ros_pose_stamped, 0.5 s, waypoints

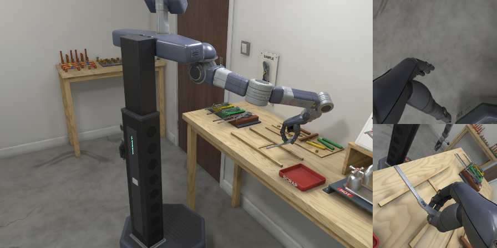R 305 -551 934, 0 -1 -100, -12 99 -1, 12, tips 15 34 124, 24 60 125, 6 61 126, -10 42 56, -22 41 51. L 107 468 496, -9 -47 -88, -15 -87 48, 96, tips 15 12 123, 21 -106 124, 4 -106 125, -13 -107 122, -28 -104 102. Base. Camera -947 -1185 1612, 63 66 -41, 72 -69 0
right_pose: {position: {x: 0.3054, y: -0.5508, z: 0.9338}, orientation: {x: -0.060, y: 0.998, z: -0.003, w: 0.000}}
right_gripper: {position: 0.0118}
right_thumb: {thumb_x: 0.0152, thumb_y: 0.0339, thumb_z: 0.1240}
right_index: {index_x: 0.0242, index_y: 0.0605, index_z: 0.1252}
right_middle: {middle_x: 0.0065, middle_y: 0.0607, middle_z: 0.1256}
right_ring: {ring_x: -0.0102, ring_y: 0.0419, ring_z: 0.0561}
right_little: {little_x: -0.0217, little_y: 0.0414, little_z: 0.0510}
left_pose: {position: {x: 0.1072, y: 0.4677, z: 0.4964}, orientation: {x: 0.966, y: -0.082, z: -0.026, w: 0.245}}
left_gripper: {position: 0.0960}
left_thumb: {thumb_x: 0.0151, thumb_y: 0.0120, thumb_z: 0.1231}
left_index: {index_x: 0.0211, index_y: -0.1057, index_z: 0.1242}
left_middle: {middle_x: 0.0040, middle_y: -0.1062, middle_z: 0.1253}
left_ring: {ring_x: -0.0125, ring_y: -0.1069, ring_z: 0.1215}
left_little: {little_x: -0.0281, little_y: -0.1044, little_z: 0.1022}
base: {forward: 0.0000, left: 0.0000, turn_left: 0.000}

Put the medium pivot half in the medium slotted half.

right_pose: {position: {x: 0.3659, y: -0.3716, z: 0.9490}, orientation: {x: -0.060, y: 0.998, z: 0.001, w: 0.000}}
right_gripper: {position: 0.0001}
right_thumb: {thumb_x: 0.0168, thumb_y: 0.0501, thumb_z: 0.1184}
right_index: {index_x: 0.0226, index_y: 0.0520, index_z: 0.1224}
right_middle: {middle_x: 0.0061, middle_y: 0.0521, middle_z: 0.1221}
right_ring: {ring_x: -0.0105, ring_y: 0.0421, ring_z: 0.0559}
right_little: {little_x: -0.0213, little_y: 0.0415, little_z: 0.0508}
left_pose: {position: {x: 0.1074, y: 0.4676, z: 0.4962}, orientation: {x: 0.965, y: -0.082, z: -0.026, w: 0.246}}
base: {forward: -0.0003, left: -0.0001, turn_left: 0.000}
